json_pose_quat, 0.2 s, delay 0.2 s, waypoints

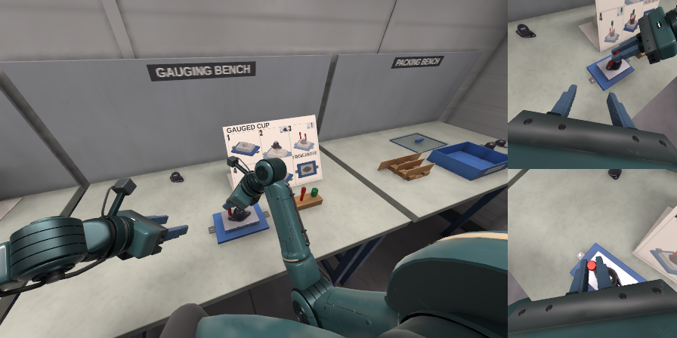R 487 -71 963, 39 48 -79, 78 -63 0, 14. L 415 79 1016, 52 -50 -70, -70 -72 -1, 56. Base. Camera 112 -28 1374, 76 -26 -60, -32 -95 0
{"right": {"position": [0.487, -0.071, 0.963], "rotation": [0.141, -0.853, -0.407, -0.295], "gripper": 0.014}, "left": {"position": [0.415, 0.079, 1.016], "rotation": [0.144, 0.853, -0.348, 0.361], "gripper": 0.056}, "base": [0.000, 0.000, 0.000]}

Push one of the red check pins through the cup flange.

{"right": {"position": [0.487, -0.072, 0.953], "gripper": 0.000}, "left": {"position": [0.415, 0.080, 1.016], "rotation": [0.146, 0.852, -0.352, 0.358]}, "base": [0.001, 0.000, 0.000]}
